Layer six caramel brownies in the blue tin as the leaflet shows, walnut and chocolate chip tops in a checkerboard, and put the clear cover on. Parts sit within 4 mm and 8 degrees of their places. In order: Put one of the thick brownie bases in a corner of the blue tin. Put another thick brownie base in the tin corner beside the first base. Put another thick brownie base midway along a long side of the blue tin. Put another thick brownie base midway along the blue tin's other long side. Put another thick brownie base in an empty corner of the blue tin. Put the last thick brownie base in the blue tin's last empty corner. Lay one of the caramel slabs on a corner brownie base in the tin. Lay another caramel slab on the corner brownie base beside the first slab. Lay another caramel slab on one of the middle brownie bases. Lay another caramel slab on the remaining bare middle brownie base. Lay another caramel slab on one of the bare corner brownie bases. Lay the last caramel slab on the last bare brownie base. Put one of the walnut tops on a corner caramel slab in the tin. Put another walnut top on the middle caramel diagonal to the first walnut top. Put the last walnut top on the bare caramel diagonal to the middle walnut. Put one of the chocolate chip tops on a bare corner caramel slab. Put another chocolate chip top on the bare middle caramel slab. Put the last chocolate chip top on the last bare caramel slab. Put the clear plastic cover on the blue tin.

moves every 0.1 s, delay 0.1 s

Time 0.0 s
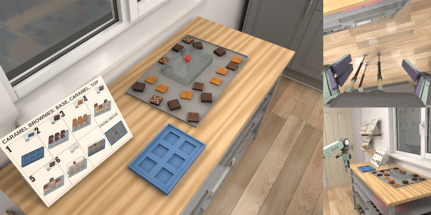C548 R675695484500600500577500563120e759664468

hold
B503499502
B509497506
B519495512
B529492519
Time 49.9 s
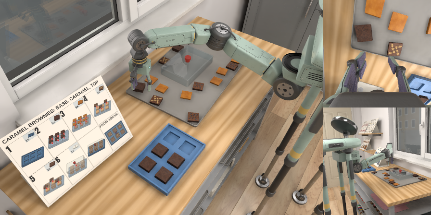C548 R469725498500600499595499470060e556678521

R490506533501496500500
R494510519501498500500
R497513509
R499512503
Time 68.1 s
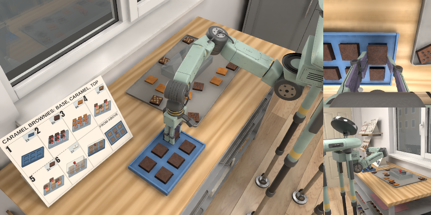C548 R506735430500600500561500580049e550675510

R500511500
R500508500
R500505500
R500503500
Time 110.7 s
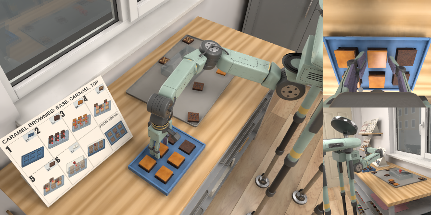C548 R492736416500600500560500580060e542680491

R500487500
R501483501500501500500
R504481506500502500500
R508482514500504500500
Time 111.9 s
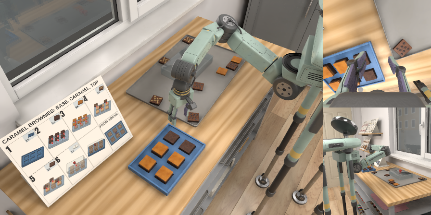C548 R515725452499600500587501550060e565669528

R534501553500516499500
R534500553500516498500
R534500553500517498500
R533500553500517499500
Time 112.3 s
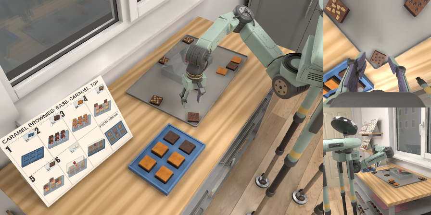C548 R530725474499600500596501528060e587668545

R533500552500517499500
R534501553500517499500
R533501552501516499500
R534500553501516499500
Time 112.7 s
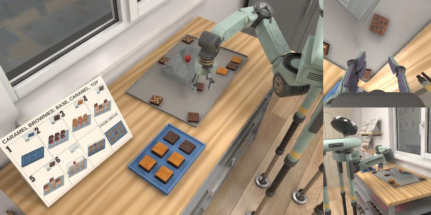C548 R544725496499600500600501504060e613671555

R534500553500517499500
R533500552500517499500
R533501553500517499500
R533500553501516499500
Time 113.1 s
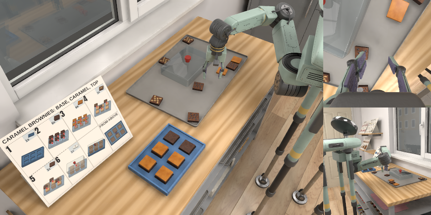C548 R558725518500600499598500479060e640675556

R532500551501515499500e553506491
R530501547501515499500
R525503539500513500500
R518506530500509500500
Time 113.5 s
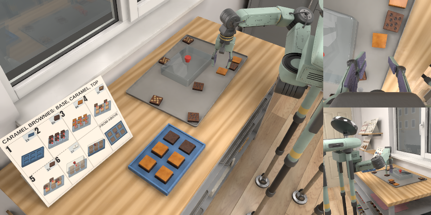C548 R571725537499600499591500459060e659679552

R511510518501505499500
R505513509501503499500
R502513503
R501511500
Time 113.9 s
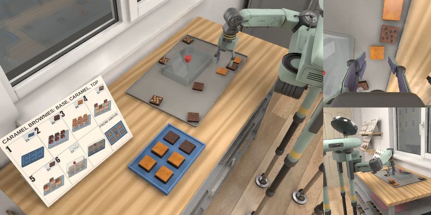C548 R574730543500600500589500454060e663682551

R500507500
R499504500
R499502500
hold
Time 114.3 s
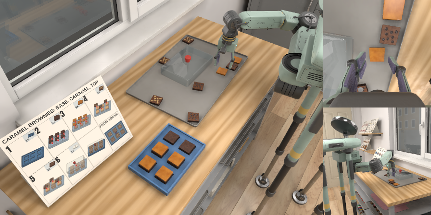C548 R574732543500600500589500454060e663683551

hold
R499506499
R499513498
R499517498500499500500
R499516499
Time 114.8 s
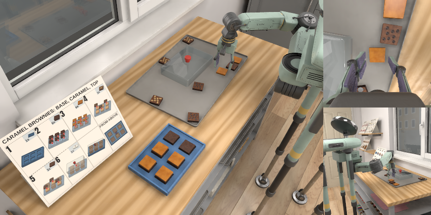C548 R573736542500600500589500455060e663685552

R500514500
R500511500
R500507500
R500503500
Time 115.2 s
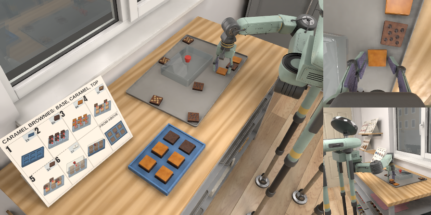C548 R573741542500600500589500455060e663687552

hold
hold
R500500500500500500486
hold
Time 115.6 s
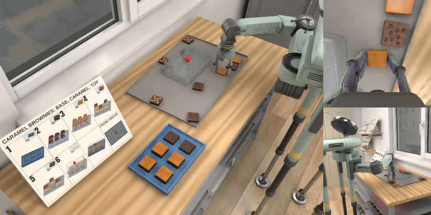C548 R573742542500600500589500455059e663687552

hold
hold
hold
hold
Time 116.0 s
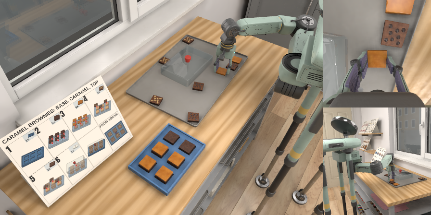C548 R573742542500600500589500455049e663687552

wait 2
R500494500
R500487500
R500478500
R499472498
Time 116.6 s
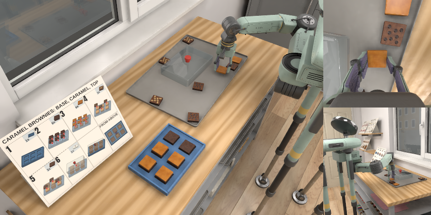C548 R573736542500600500589500455049e663684552

R496469493
R492469485500501500500
R486475473
R481483461500502500500
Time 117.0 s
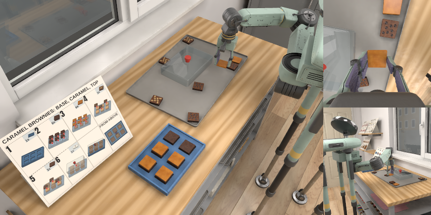C548 R570724535500600500589500454049e658677552

R476492451500503500500
R471497443499503500500
R471500441499502500500
R471501441499502500500e440491503
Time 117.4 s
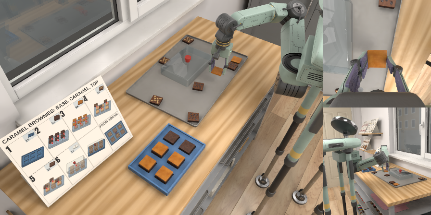C548 R559722513501600501587500451049e639667554

R471500439499503501500e432501502
R472500440499503501500e429506498
R472500439499503501500e427503490
R473501439499503500500e428504484
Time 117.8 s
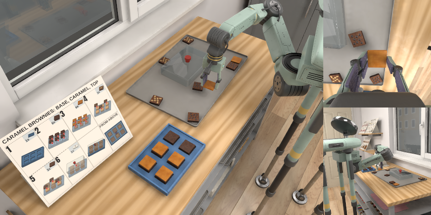C548 R547722488500600501585500448049e609667553

R473500438499503501500e431499475
R474500439499503501500e432505470
R474500438e435504464
R475501437499502500500e442497458
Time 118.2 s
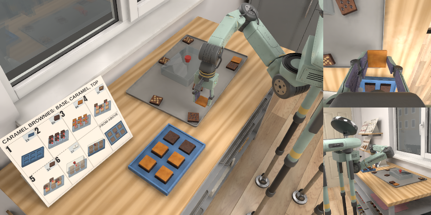C548 R536722462501600500583500444049e580668540

R475500438500503501500e445503454
R476500438500503501500e449508452
R477501440499503501500e458504451
R479501444499503501500e467499452
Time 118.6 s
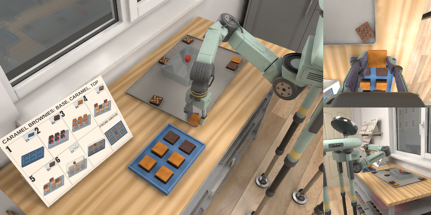C548 R526722436501600500581500441049e558669519

R483503454
R486506466499501501500
R491510481499501501500
R495513491
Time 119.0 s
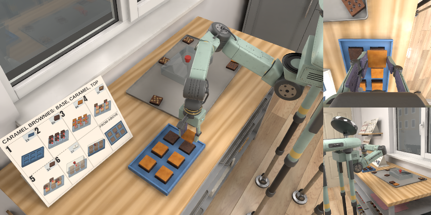C548 R520724421500600500579500439049e550669506

R498513497
R499511500500500500500
R500508501
R500505500
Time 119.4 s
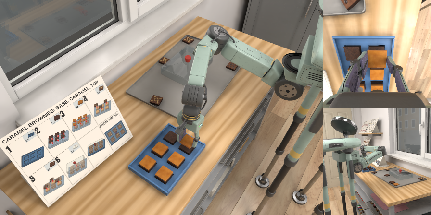C548 R519729420500600500579500439049e549671505

hold
hold
hold
R499504501500501500500
R499508501500502500500
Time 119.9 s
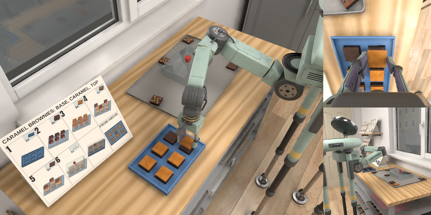C548 R519730420500600500579500439049e549672505

R499511500
R500512500
R500510500
R500507500
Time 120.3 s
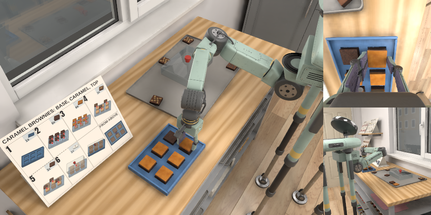C548 R519735420500600500578500438049e548674506

R500504500
R500502500
R500501500
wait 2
R500501500500500500514
R500501500500500500510
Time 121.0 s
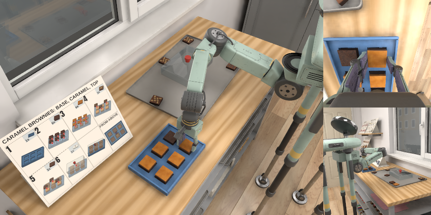C548 R519736420500600500578500438049e548674506

hold
hold
hold
hold
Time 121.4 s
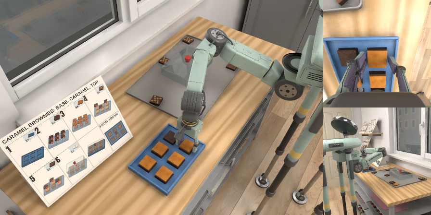C548 R519736420500600500578500438060e548674506

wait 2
R500496500500500500497
R500492500
R500487501
R501484502
R502482507
